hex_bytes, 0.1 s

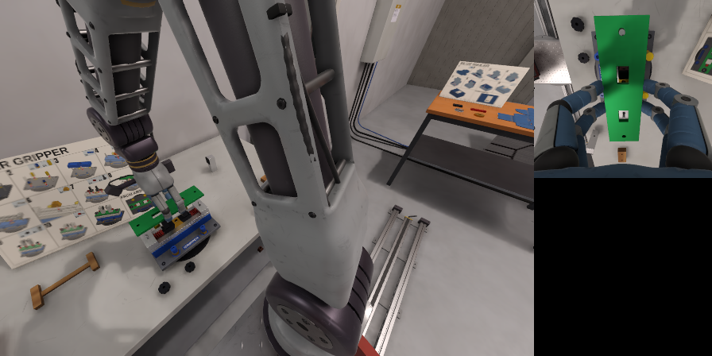R -277 404 334, 0 100 0, -74 0 67, 50, tips 19 -32 146, 18 33 146, -18 33 146, -18 -33 146. Base. Camera 564, 0 66 75, 100 0 0

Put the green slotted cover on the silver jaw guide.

7FF80981E80080080EB95800800800800800800800800800800800800800800800
